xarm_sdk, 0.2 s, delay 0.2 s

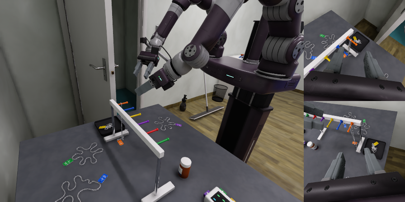R 535 -99 1074, 55 51 -66, 67 -74 0, 48. L 581 75 1072, 55 -53 -64, -69 -72 0, 49. Base. Camera 752 590 1292, -34 -83 -44, -93 35 6
right.set_servo_cartesian([535.3, -98.7, 1073.8, -179.6, -48.7, 42.0])
right.set_gripper_position(434)
left.set_servo_cartesian([580.6, 75.1, 1072.2, -179.8, -49.9, -44.1])
left.set_gripper_position(441)
base.move(0.0, 0.0, 0.0)

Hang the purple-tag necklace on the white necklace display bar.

right.set_servo_cartesian([473.3, -107.0, 1016.2, -179.9, -47.7, 44.9])
right.set_gripper_position(570)
left.set_servo_cartesian([507.9, 61.2, 1015.0, -180.0, -48.5, -50.3])
left.set_gripper_position(567)
base.move(0.1, 0.0, 0.0)
